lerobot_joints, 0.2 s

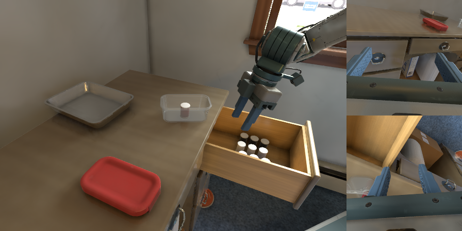R joints -13 51 134 42 -96 41, 382 -391 824, 23 -6 -97, 16 99 -2, 48. L joints 36 12 46 97 -78 89, 744 184 803, 34 -94 -7, -93 -35 11, 110. Torso joints 701. Camera 721 -43 1155, -29 -76 -58, -94 35 2
{"right_j1.pos": -12.9, "right_j2.pos": 51.5, "right_j3.pos": 133.7, "right_j4.pos": 41.8, "right_j5.pos": -95.8, "right_j6.pos": 41.3, "right_grip.pos": 44, "left_j1.pos": 36.0, "left_j2.pos": 11.9, "left_j3.pos": 45.6, "left_j4.pos": 97.2, "left_j5.pos": -78.1, "left_j6.pos": 89.1, "left_grip.pos": 100, "t1.pos": 700.7}

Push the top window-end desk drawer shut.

{"right_j1.pos": -15.8, "right_j2.pos": 40.5, "right_j3.pos": 134.9, "right_j4.pos": 30.1, "right_j5.pos": -100.3, "right_j6.pos": 46.3, "right_grip.pos": 44, "left_j1.pos": 36.0, "left_j2.pos": 11.9, "left_j3.pos": 45.6, "left_j4.pos": 97.2, "left_j5.pos": -78.1, "left_j6.pos": 89.1, "left_grip.pos": 100, "t1.pos": 700.7}
